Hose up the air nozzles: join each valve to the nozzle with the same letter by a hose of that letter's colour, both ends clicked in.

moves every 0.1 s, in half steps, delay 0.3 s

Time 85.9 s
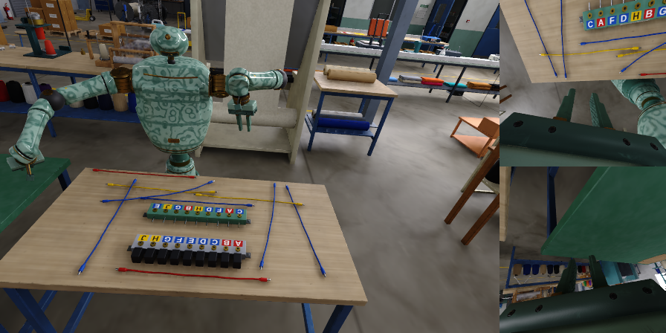C533 R267682496447571546434500425024e289618538 L504624515518598507407515534028e538582567

B516507535
B518508541
B521510547
B523511552
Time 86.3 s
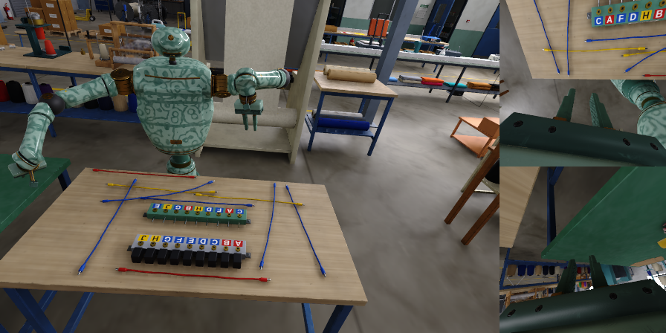C533 R279682480443571542441500420024e298618524 L513624518517598509405515527028e543582573

B525512556
B526512559
B527513560
B527513560
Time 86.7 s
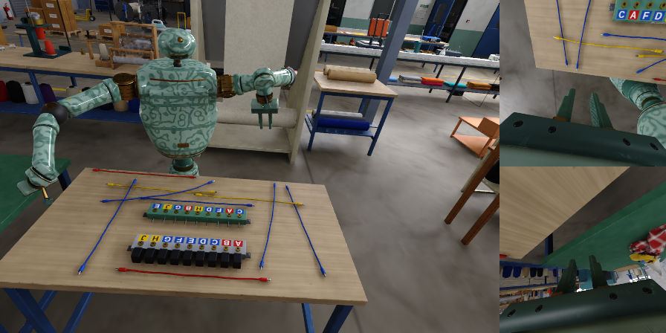C533 R306682452437571532454500411024e318618498 L531624526516598511402515511028e552582585

B527513560
B526512559
B525512556
B523511551
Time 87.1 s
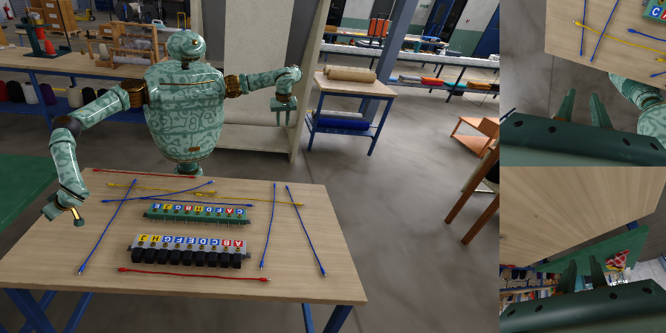C533 R343682424432571520471500404024e346618472 L551624539513598514401514493028e561582601

B521510546
B519508541
B516507535
B512505528
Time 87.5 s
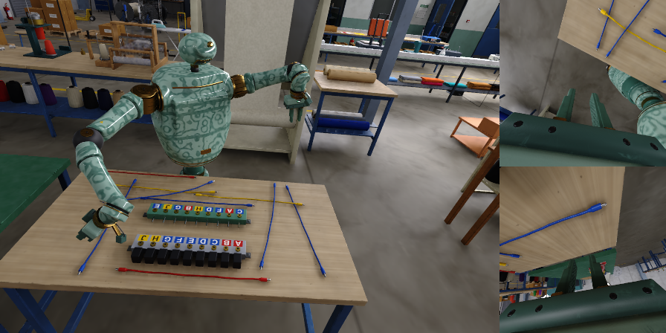C533 R379682407430571509487500401024e374618454 L566624553511598516404514477028e565582616

B509504520
B505502512
hold
hold
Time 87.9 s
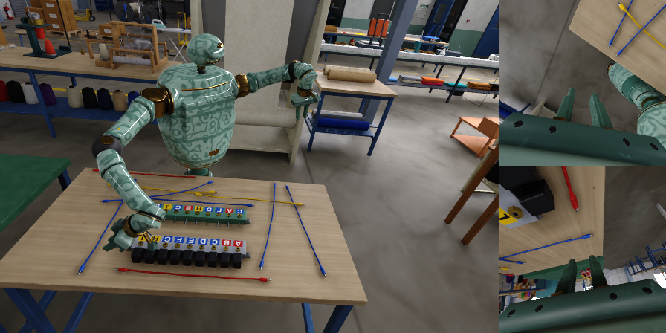C533 R401682399429571502496500400024e391618446 L573624562509598517406514468028e567582624

R497502500 L504512508504510498500
R499506502501500498500 L517530518511522496500
R500510503 L530548527516532495500
R497512500 L538560533519540494500
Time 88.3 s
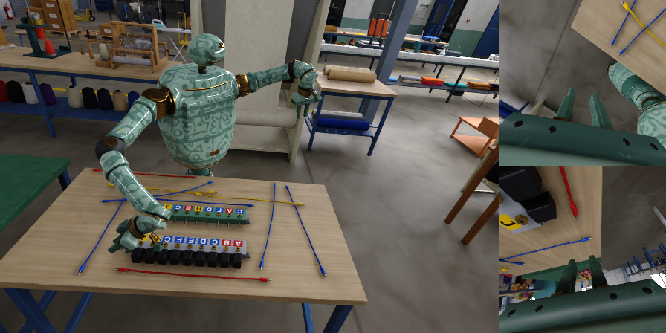C533 R401682399429571502496500400024e392618445 L574626564511598519405516474028e567582625

R494514501 L542568537520544493500
R494516501 L544570541520546493500
R496518502 L545570544520544493500
R499518502 L544570545519544492500
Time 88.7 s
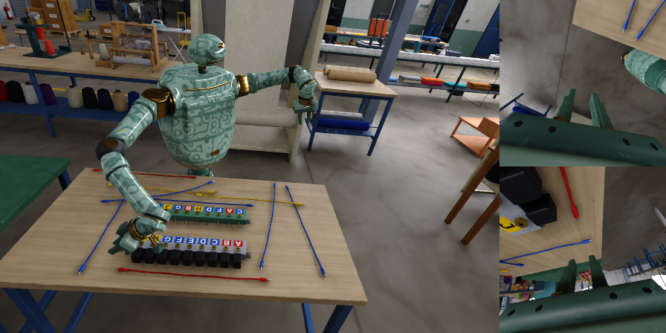C533 R400685399430571503496500400024e392620446 L581638570521594526402521502028e568591628

R500520500 L542568547519544492500
R499522502 L541566548520546493500
R497522500 L538564546520546493500
R500522500 L535562544520544493500
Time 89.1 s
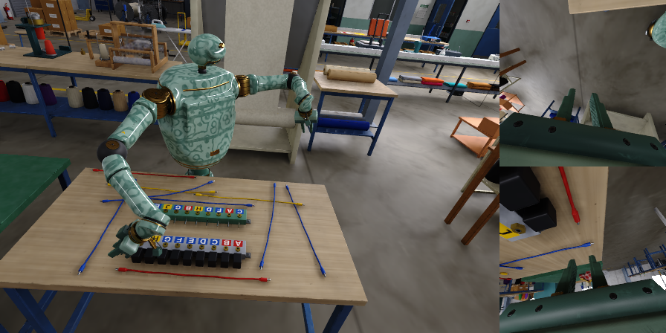C533 R400690399430571503496500400024e393622446 L592656581537588531412523542028e567602635

R502522501 L530558543519544494500
R502522501500500500500 L526556539518546493500
R502520501 L522556537519546492500
R502520501 L518554533520546493500
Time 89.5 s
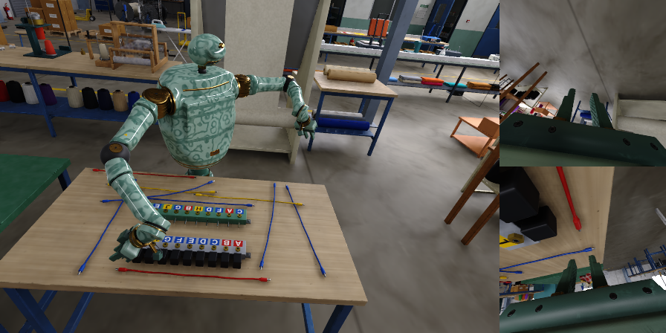C533 R400695399430571503496500400024e395624446 L600669590551581528433518572028e562608644

R503518500 L512552527519546494500
R501516498 L509550522518544493500
R500514500 L505542516515538494500
R502512501 L502534511512530497500
